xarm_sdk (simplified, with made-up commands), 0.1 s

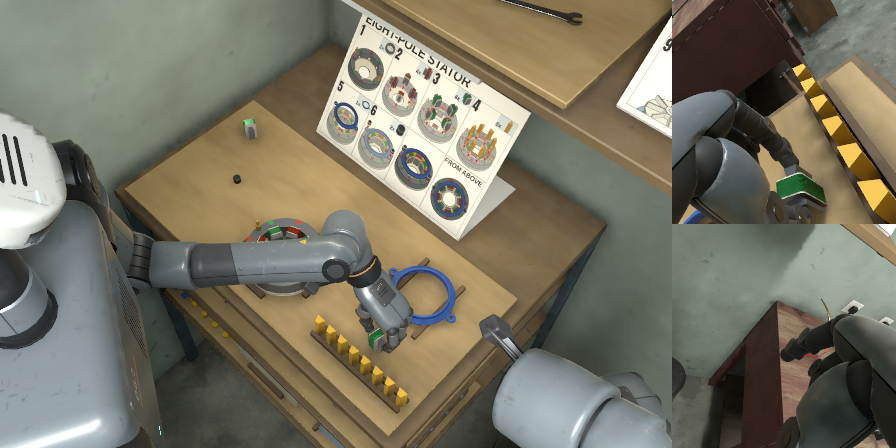R 555 -243 495, 0 0 -100, 100 0 0, 71, tips 17 -13 122, 29 105 124, 6 44 75, -13 40 67. L 485 117 55, 0 0 -100, -51 86 0, 19, tips 17 -21 124, 25 -67 126, 6 -44 75, -13 -40 66. Base. Camera 241 -393 1200, 17 55 -82, 95 -31 -1
right.set_servo_cartesian([554.8, -243.1, 494.5, -180.0, 0.0, 90.0])
right.set_gripper_position(628)
right.move_thumb(16.8, -13.0, 121.8)
right.move_index(29.0, 104.9, 123.5)
right.move_middle(5.6, 44.1, 75.4)
right.move_ring(-13.1, 39.8, 67.3)
left.set_servo_cartesian([484.5, 116.9, 54.8, -179.8, -0.2, -149.3])
left.set_gripper_position(164)
left.move_thumb(16.6, -20.5, 123.8)
left.move_index(25.3, -67.1, 125.7)
left.move_middle(5.6, -44.0, 74.7)
left.move_ring(-13.1, -40.3, 66.5)
base.move(0.0, 0.0, 0.0)

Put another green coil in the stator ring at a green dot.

right.set_servo_cartesian([555.0, -242.9, 494.5, -180.0, 0.0, 90.0])
right.move_thumb(16.8, -12.7, 121.9)
right.move_index(29.1, 104.9, 123.5)
right.move_middle(5.6, 44.1, 75.3)
right.move_ring(-13.1, 39.7, 67.6)
left.set_servo_cartesian([484.6, 117.1, 54.5, -179.9, -0.2, -149.3])
left.set_gripper_position(14)
left.move_thumb(18.1, -37.2, 119.8)
left.move_index(24.3, -50.9, 119.6)
left.move_middle(5.6, -44.0, 71.7)
left.move_ring(-13.1, -40.3, 63.5)
